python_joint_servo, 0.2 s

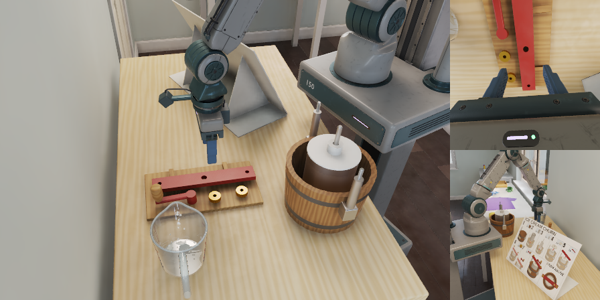R joints -9 37 -8 110 8 34 15, 541 29 131, 0 0 -100, -31 -95 0, 60. Torso joints 595. Base. Camera 839 640 724, -36 -66 -66, -87 49 0
arm.servo_j([-0.165, 0.647, -0.132, 1.918, 0.138, 0.586, 0.260])
arm.gripper.move(0.060)
torso.move(0.595)
base.move(0.000, 0.000, 0.000)

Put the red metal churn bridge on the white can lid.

arm.servo_j([-0.137, 0.685, -0.129, 1.878, 0.138, 0.583, 0.237])
